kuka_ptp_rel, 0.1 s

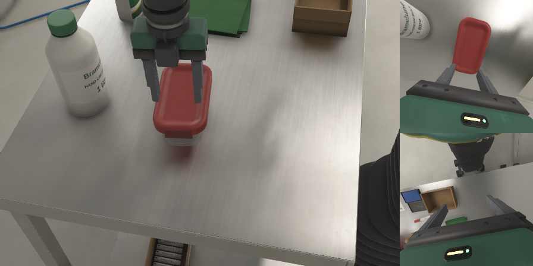R joints -17 -1 1 118 0 64 18, 368 -97 240, 0 0 -100, 0 100 0, 110. L joints -11 52 -16 59 13 70 93, 629 162 125, 0 0 -100, -100 -10 0, 61. Torso joints 697. Base. Camera 442 741 748, 16 -62 -77, -98 -19 -6

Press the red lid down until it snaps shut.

R: PTP_REL {A1 -0.01, A2 -0.14, A3 0.01, A4 0.16, A5 0.00, A6 -0.06, A7 0.03}
L: PTP_REL {A1 -0.42, A2 -2.10, A3 -0.20, A4 1.97, A5 -0.25, A6 0.13, A7 -0.05}
